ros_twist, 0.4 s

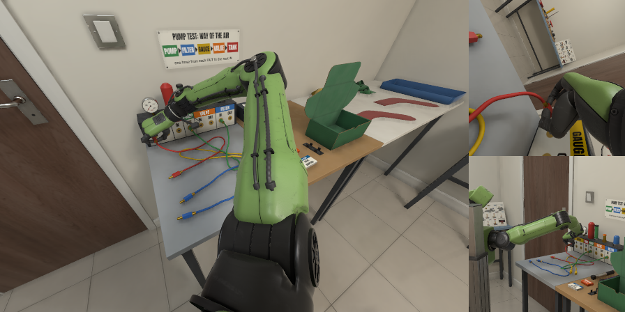R 561 -440 57, 53 -10 -84, 43 89 16, 2, tips 19 34 106, 19 57 108, 6 45 63, -10 43 55. Base. Head -69 40. Camera 81 -80 412, 28 -71 -64, -93 -36 0

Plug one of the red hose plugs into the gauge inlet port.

twist: {linear: {x: 0.030, y: -0.027, z: -0.042}, angular: {x: -0.04, y: 0.04, z: -0.39}}
gripper: {position: 0.000}
thumb: {thumb_x: -0.003, thumb_y: -0.020, thumb_z: 0.013}
index: {index_x: -0.004, index_y: 0.018, index_z: 0.013}
middle: {middle_x: 0.000, middle_y: 0.002, middle_z: -0.004}
ring: {ring_x: 0.000, ring_y: 0.003, ring_z: -0.003}
cmd_vel: {linear: {x: 0.000, y: 0.000}, angular: {z: 0.000}}
head: {pan: 0.00, tilt: 0.00}
